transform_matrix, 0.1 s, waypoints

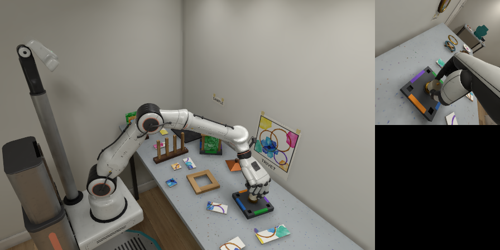R 637 -385 78, -1 0 -100, -1 -100 0, 18, tips 21 38 176, 22 91 178, 9 64 89, -14 61 79, -31 59 72. Base. Camera -94 -799 903, 53 68 -51, 80 -60 2
matrix: 1.000 -0.010 -0.006 0.637 -0.010 -1.000 -0.001 -0.385 -0.006 0.001 -1.000 0.078; gripper: 0.018; thumb: 0.021 0.038 0.176; index: 0.022 0.091 0.178; middle: 0.009 0.064 0.089; ring: -0.014 0.061 0.079; little: -0.031 0.059 0.072
base: 0.000 0.000 0.000

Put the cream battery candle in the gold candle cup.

matrix: 1.000 -0.010 -0.005 0.637 -0.010 -1.000 0.006 -0.385 -0.005 -0.006 -1.000 0.069; gripper: 0.003; thumb: 0.022 0.050 0.173; index: 0.023 0.079 0.174; middle: 0.010 0.063 0.089; little: -0.030 0.059 0.072
